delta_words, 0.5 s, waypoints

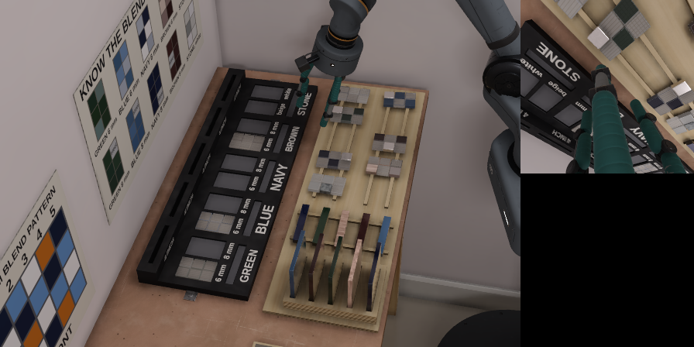R 56 1231 1462, -24 97 6, 94 25 -25, 70. Base. Camera 1309, -4 70 71, 100 6 0

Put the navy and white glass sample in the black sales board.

R right 75 down 9 away 108 tipaway 0 B500500500
